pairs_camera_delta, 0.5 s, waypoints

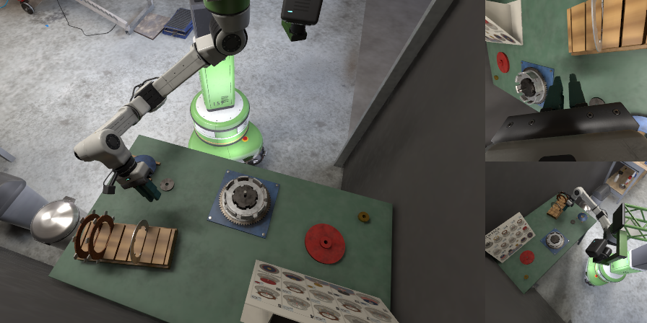R -291 113 857, 43 71 55, -90 26 36, 16. Base. Camera 970, 1 -51 -86

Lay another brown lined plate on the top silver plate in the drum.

position x=-164 y=+30 z=-38 rotation rx=-12.3 ry=-17.0 rz=+21.9 | base forward=+0 left=+0 turn_left=+0.0
